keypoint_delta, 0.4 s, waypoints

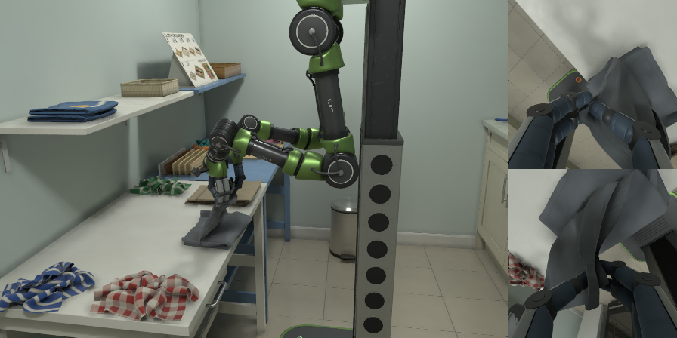R -95 484 1455, -3 92 -38, 77 26 58, 0, tips 0 -5 141, 12 12 145, -12 11 145. L -124 483 1319, 4 100 0, -55 3 83, 0, tips 0 5 141, 12 -9 145, -12 -5 143. Base. Camera 1451, -1 28 96, 100 3 0

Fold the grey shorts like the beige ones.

R497527500512501499513500499t500516491i500483492m500484493 L497528501512499497512498497t500485492i500517492m500510495 B500500500
